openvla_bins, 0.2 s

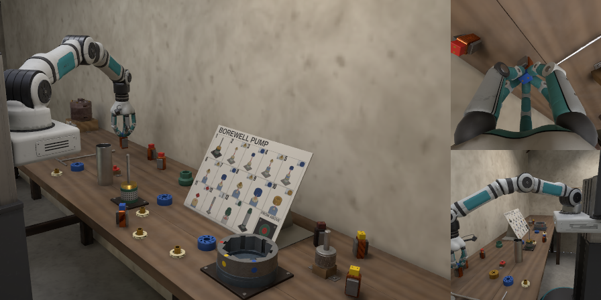R -459 -76 2114, -3 96 28, -57 -25 78, 16, tips 0 -16 146, 17 -5 146, 9 13 145, -9 13 145, -17 -5 146. Base. Camera 638, 2 -96 -28

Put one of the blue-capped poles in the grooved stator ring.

127 128 128 128 128 128 2 128 128 128 128 128 128 128 128 128 128 128 128 128 129 127 128 128 128
